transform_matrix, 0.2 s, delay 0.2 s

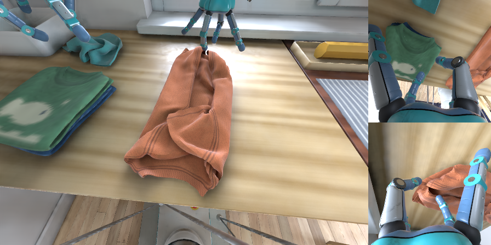R 562 -75 50, -5 4 -100, -83 56 6, 44, tips 0 -30 123, 94 0 111, 0 28 123, -92 0 112. L 409 220 144, -1 0 -100, 82 -57 -1, 36, tips 0 25 123, 96 0 109, 0 -24 123, -93 0 111. Base. Head 0 56. Camera 148 0 240, 56 0 -83, 0 -100 0
right matrix: -0.557 -0.829 -0.053 0.562 -0.830 0.556 0.037 -0.075 -0.001 0.065 -0.998 0.050; gripper: 0.044; thumb: 0.000 -0.030 0.123; index: 0.094 0.000 0.111; middle: 0.000 0.028 0.123; ring: -0.092 0.000 0.112
left matrix: 0.575 0.818 -0.013 0.409 0.818 -0.575 0.004 0.220 -0.004 -0.013 -1.000 0.144; gripper: 0.036; thumb: 0.000 0.025 0.123; index: 0.096 0.000 0.109; middle: 0.000 -0.024 0.123; ring: -0.093 0.000 0.111
base: 0.000 0.000 0.000
head: 0.002 0.977

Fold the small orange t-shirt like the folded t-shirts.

right matrix: -0.619 -0.784 -0.054 0.559 -0.786 0.617 0.042 -0.076 0.001 0.068 -0.998 0.023; gripper: 0.032; thumb: 0.000 -0.025 0.123; index: 0.096 0.000 0.108; middle: 0.000 0.026 0.123; ring: -0.096 0.000 0.109
left matrix: 0.575 0.818 -0.013 0.409 0.818 -0.575 0.004 0.221 -0.004 -0.013 -1.000 0.144; index: 0.096 0.000 0.108; middle: 0.000 -0.025 0.123; ring: -0.096 0.000 0.108
